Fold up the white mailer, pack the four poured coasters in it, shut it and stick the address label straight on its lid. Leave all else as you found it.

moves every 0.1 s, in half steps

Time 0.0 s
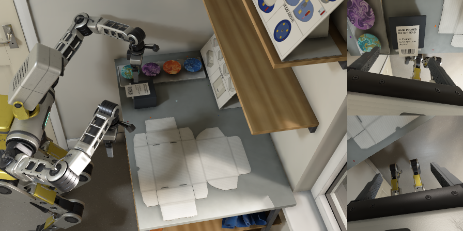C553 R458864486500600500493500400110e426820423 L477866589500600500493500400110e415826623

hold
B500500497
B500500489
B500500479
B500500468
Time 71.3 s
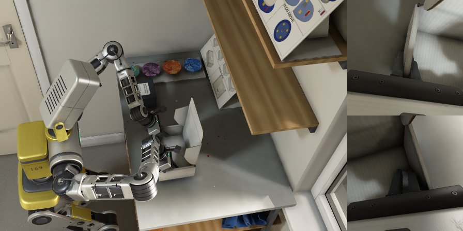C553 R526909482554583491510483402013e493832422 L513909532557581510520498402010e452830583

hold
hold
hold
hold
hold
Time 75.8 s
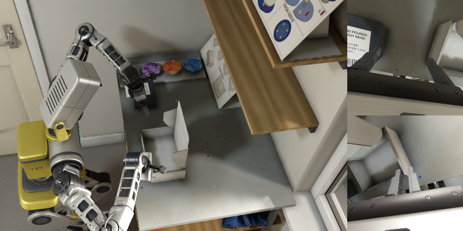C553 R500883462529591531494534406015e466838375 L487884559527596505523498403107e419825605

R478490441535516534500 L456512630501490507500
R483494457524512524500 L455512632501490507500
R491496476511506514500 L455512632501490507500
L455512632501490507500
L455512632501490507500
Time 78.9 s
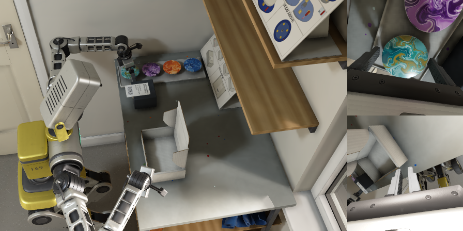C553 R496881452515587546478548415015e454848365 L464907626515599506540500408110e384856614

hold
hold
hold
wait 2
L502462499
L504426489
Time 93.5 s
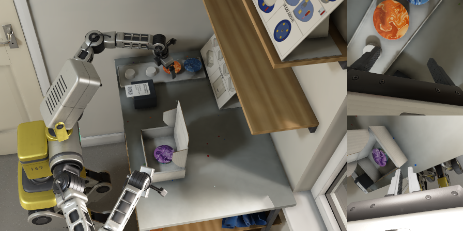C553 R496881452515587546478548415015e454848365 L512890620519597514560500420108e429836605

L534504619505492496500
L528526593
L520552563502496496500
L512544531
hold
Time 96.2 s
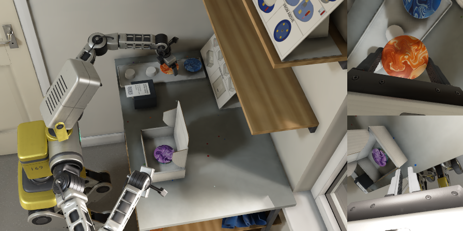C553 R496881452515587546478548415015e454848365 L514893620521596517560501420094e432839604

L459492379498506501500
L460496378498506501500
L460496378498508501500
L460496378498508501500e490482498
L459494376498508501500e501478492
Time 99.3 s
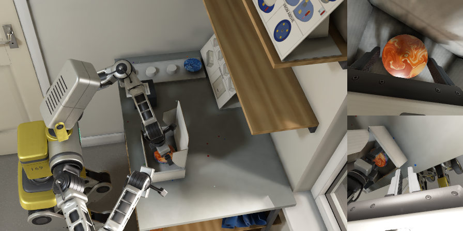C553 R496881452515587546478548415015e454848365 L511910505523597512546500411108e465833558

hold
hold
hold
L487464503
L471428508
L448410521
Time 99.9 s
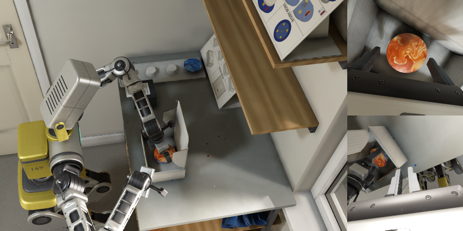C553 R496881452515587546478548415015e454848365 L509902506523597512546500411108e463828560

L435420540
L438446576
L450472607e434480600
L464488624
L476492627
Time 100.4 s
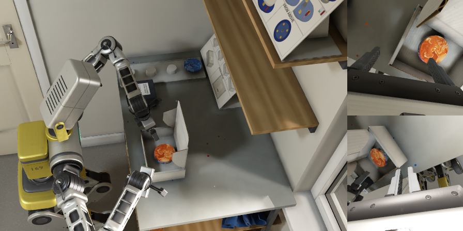C553 R496881452515587546478549415015e454848365 L494889527524596512546500411108e447821582

L502498627
L525502626500502500500
L544504624e456528551
L553502619e468522534
L556502617503502500500
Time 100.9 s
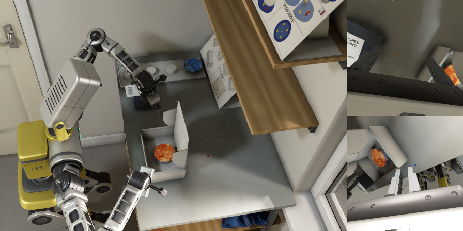C553 R496881452515587546478549415015e454848365 L501889560523597511545499411108e433828599

L556504617
L557504618503502497500
L558504620504500492500
L561504620507498487500
L561502620512496480500e499514506
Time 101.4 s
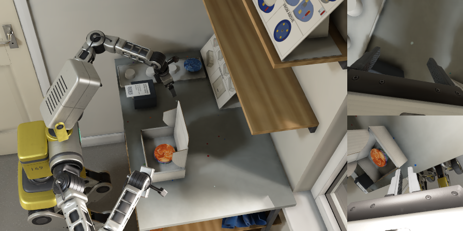C553 R496881452515587546478549415015e454848365 L516890592528595513544500410108e431835603

L564504621516494472500e497512505
L564504621518494465500
L564504623521494462500
L565502622521492462500
L565504619520492464500
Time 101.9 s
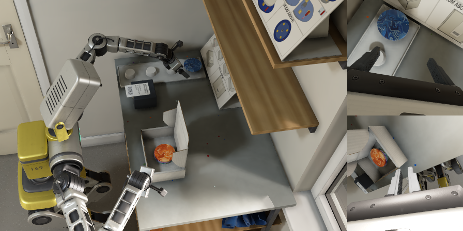C553 R496881452515587546478548415015e454848365 L532892624551580530549501413108e432841605

L566512611518494465500
L566530585513496474500
L560544555507498487500
L539534523
hold
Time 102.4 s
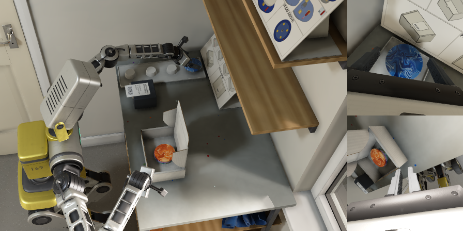C553 R496881452515587546478548415015e454848365 L546899644563567539552501415108e444853598

hold
hold
hold
hold
L503500497
L503500497
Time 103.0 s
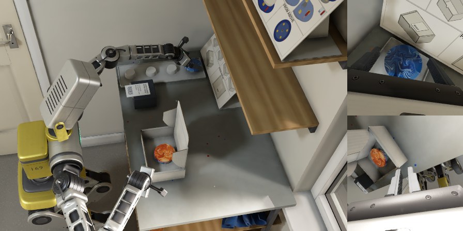C553 R496881452515587546478548415015e454848365 L546899644563567539552500415108e444853598

hold
hold
L508524501
L514548502
L513556500
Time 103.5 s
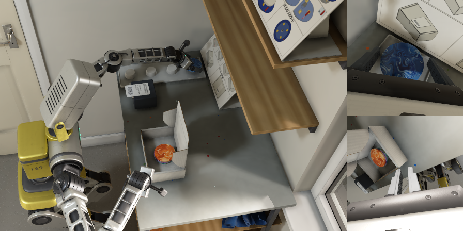C553 R496881452515587546478548415015e454848365 L548906644563567539552500415108e447856596

L506544501
L501524502
hold
hold
L500502500500500500472
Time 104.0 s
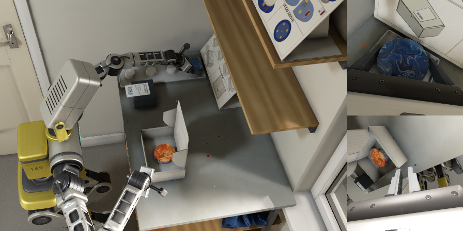C553 R496881452515587546478548415015e454848365 L549910644564567539552500415108e449860594

hold
hold
hold
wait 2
L492466493
L482432484
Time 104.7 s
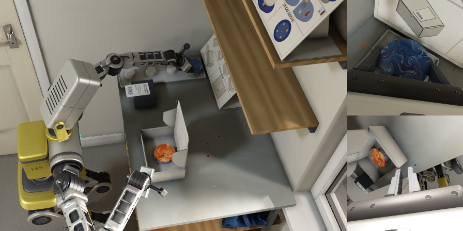C553 R496881452515587546478548415015e454848365 L548908644564567539552500415093e448858595

L470424463500502500500
L461446439500506500500
L454464421500508500500
L446476405498510501500
L442486390498510501500e439470526
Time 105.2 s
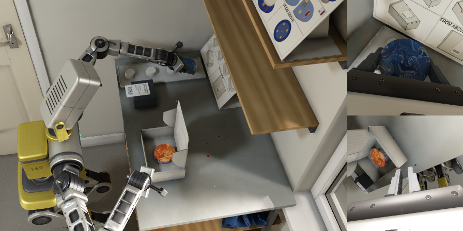C553 R496881452515587546478548415015e454848365 L538894627566566536548500412093e431844606

L440490384498512501500e447476520
L440492384498512501500
L440492384498510501500
L440492384498508501500
L438492385500506503500
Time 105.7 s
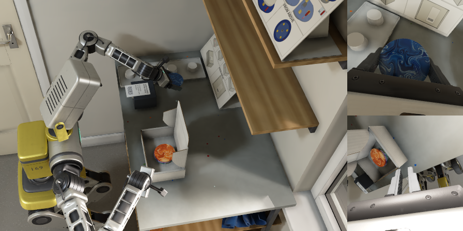C553 R496881452515587546478548415015e454848365 L522892596568567529540500408093e420841610

L437494387
L437494387499500506500
L438496388499496508500e538468477
L435498388498494510500e552462466
L435498388499494508500
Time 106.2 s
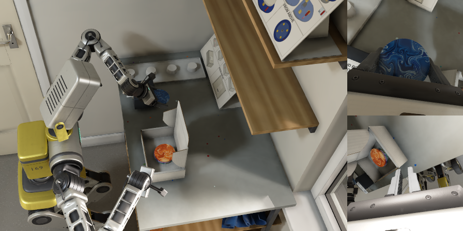C553 R496881452515587546478548415015e454848365 L505890567565570530541501409093e426835606

L438498385499494508500
L451498382
L472502376
L494506371500504500500e594476393
L519506371499508496500
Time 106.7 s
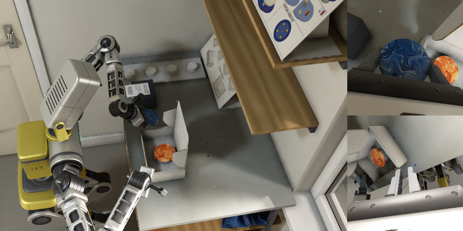C553 R496881452515588546478548415015e454848365 L495890535562572531543502410093e448827585

L540510378499512493500
L556516385498514491500
L570520402501516492500
L577520427501514492500
L564518456501512494500
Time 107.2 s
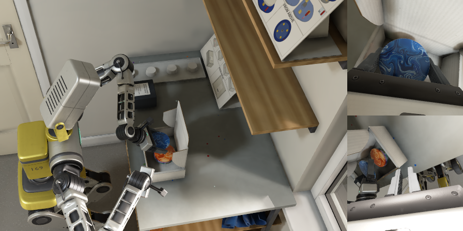C553 R496881452515587546478548415015e454848365 L510894508570568524533500406093e463831561

L536510481
hold
hold
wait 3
L498500501
hold
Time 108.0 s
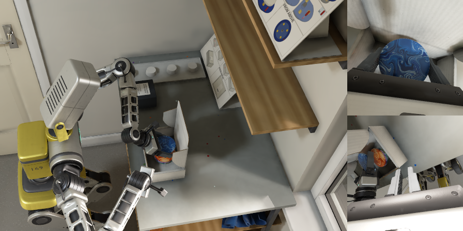C553 R496881452515587546478548415015e454848365 L514896506571567522530500405093e464832560

hold
hold
L500532500
L500562500
L500566500
L498550501500500500515
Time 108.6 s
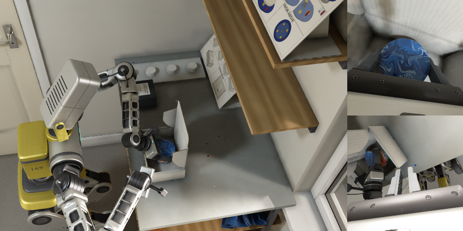C553 R496881452515587546478548415015e454848365 L515905506571566522530500405093e466837558

L497530500
hold
hold
hold
L500500500
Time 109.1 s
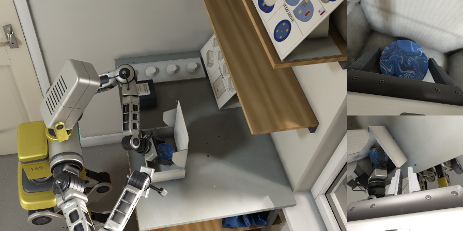C553 R496881452515587546478548415015e454849365 L514909506571567522530500405108e467840558

hold
hold
R511502504504506512486 L490466498
R523504510510512525500 L479428496498500501500
R535504515517518540500 L467400491492496506500
R542504517520522548500e536480522 L457390485483492514460
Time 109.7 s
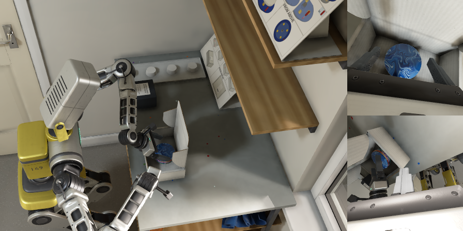C553 R500881454504586551463549421000e458847368 L510896505570569521531498405108e464832560

R549504519524526552500e543486527 L458382480470486524460
R553502521526526554500e544492529 L466378476460480533462
R553504521525526557500 L480378472453474538500
R555502520524526555500 L495378471451472535500
R555500520524526555500 L527384470449466523500
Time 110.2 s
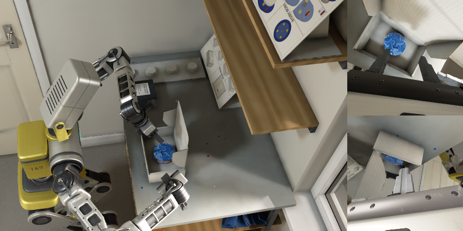C553 R514882460478567571425535444000e470845376 L503864499546589503551476418066e458823566

R556500522524526555500 L561394471449458513500
R561502525524528555500 L585406472449452507500
R569506532521526552500 L597414473453450502500
R580520548516518536500 L604426476460458499500
R583538564509510518500e569528596 L605440480469472497500
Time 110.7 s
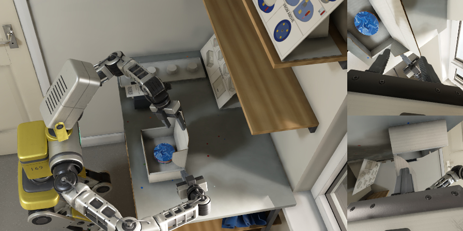C553 R532884468470540587406503466000e484851390 L524839492543588481579453460066e460820554

R555558581503504507500 L589470490488494494500
R518568589 L566496498504512492500
R492566579 L537506501507514492500
R483554562 L516504500
R478538543
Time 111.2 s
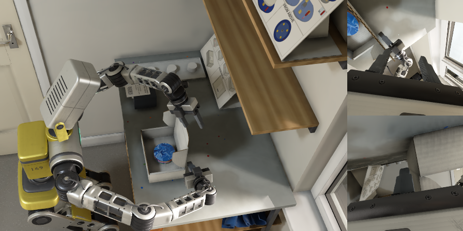C553 R537899488470537588405500468000e492860406 L539836491545586477576449460066e462821542

R477526526
R486514511
hold
R500500500
R499500498
hold
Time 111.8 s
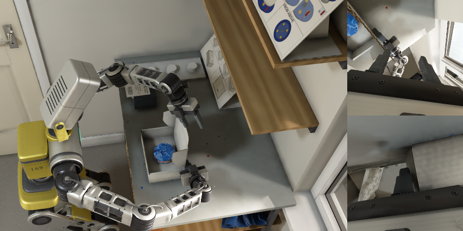C553 R534903492471538588405500468000e492861406 L539836490546586477576449460066e462821542

L500504500
L501518502
L501530502
L489528499
L478530495
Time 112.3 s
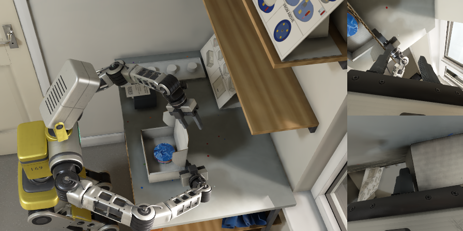C553 R533903492471538588405501468000e492861405 L537838490547585477575448460064e462822546

L473536496498494504500
L475542497495490507500
L479548499495486509500
L486552501494484512500
L491556502493482513500
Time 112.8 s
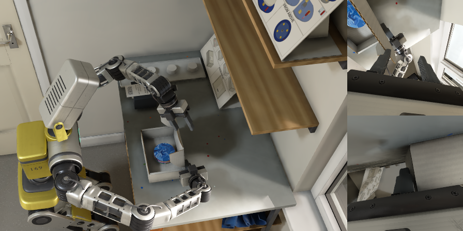C553 R533903492471538588405501468000e492861406 L529840489545586477581450469064e462822552

L493556503493480513500
L488538504490476513500
L487536506489474519500
L489540506489472522500
L489542506489470522500
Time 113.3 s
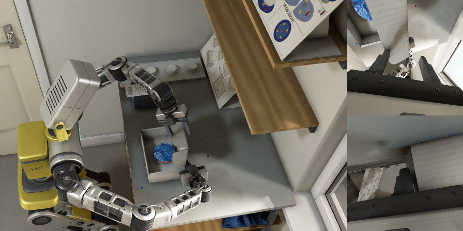C553 R534903492471538588405500468000e492861405 L526851491535591478592462492066e463826555

L489542506490472523500
L494542505490474526500
L497544505491474528500
L497542505493476526500
L498528504497484515500
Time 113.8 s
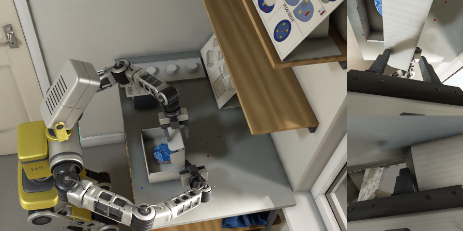C553 R534903492471538588405500468000e492861405 L523861492519595477597485517066e465831554

L501514502499494506500
L500506500
L500504500500500500478
hold
L503504500
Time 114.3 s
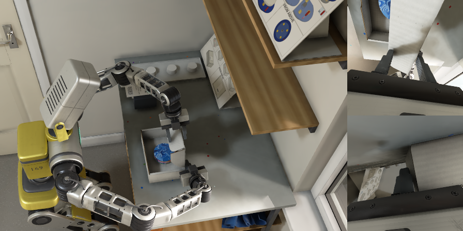C553 R534903492471538588405500468000e492861405 L523862492517596477597488520045e465831554

hold
L499506498
L478510495503500497500
L457518491507500492500
L444528488511498481500e484488544
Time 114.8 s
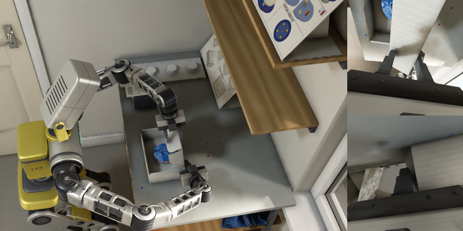C553 R534903492471538588405500468000e492861405 L519863491519596479597485519045e465831557

L440540489511498473500e482486545
L442552488509500470500e485490538
L446560490509500470500e489494527
L455562492509500472500
L464560493507500477500
